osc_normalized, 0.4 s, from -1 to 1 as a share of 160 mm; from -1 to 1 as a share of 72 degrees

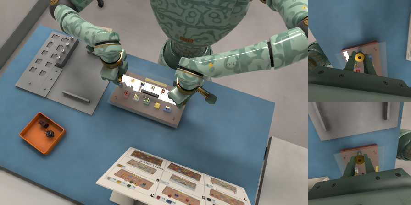R 459 -190 917, -1 0 -100, -100 0 1, 25. L 475 64 915, 0 0 -100, 85 -52 0, 24. Base. Camera 811 74 1671, -37 -13 -92, -31 95 -1

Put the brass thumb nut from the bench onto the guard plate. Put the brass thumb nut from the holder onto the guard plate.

[-0.001, 0.007, -0.017, 0.000, 0.000, 0.000, 1.00, -0.003, -0.012, -0.016, 0.000, 0.000, 0.000, 0.99, 0.000, 0.000, 0.000]
